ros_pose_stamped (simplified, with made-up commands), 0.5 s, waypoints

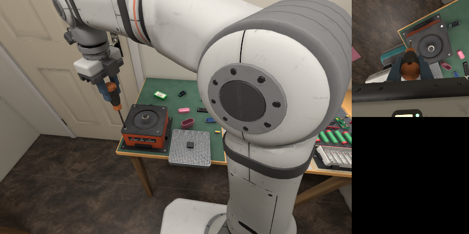R 344 403 273, 0 0 -100, 95 -32 0, 31. Base. Head 8 48. Camera 2 161 579, 66 9 -74, 14 -99 0
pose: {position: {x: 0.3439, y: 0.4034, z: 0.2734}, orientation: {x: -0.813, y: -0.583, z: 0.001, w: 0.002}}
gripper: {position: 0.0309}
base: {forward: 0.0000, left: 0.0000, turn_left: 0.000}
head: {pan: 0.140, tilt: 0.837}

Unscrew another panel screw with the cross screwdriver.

pose: {position: {x: 0.3438, y: 0.4031, z: 0.2651}, orientation: {x: -0.581, y: -0.814, z: -0.001, w: 0.002}}
gripper: {position: 0.0216}
